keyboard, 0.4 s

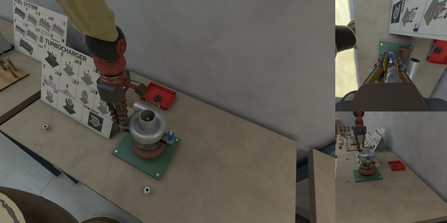R -114 482 352, 0 100 0, 30 -1 95, 18. Base. Camera 672, 7 78 63, 100 -9 0

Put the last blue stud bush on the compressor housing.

> r1 w1 z18
